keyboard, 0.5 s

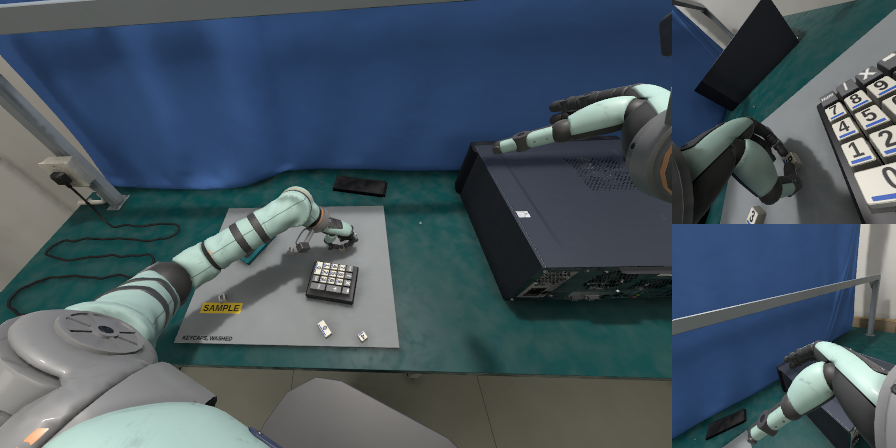R 199 154 246, -45 56 70, 83 -4 56, 81, tips 13 -10 103, 18 89 104, 3 90 105. L -19 575 387, 0 100 0, -98 0 -21, 5, tips 15 -25 90, 16 -49 91, 5 -37 59. Base. Camera 594, -5 77 63, 100 6 0

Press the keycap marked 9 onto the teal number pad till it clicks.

L> a37 r51 w1 e6 x5 middle 0 -1 -3
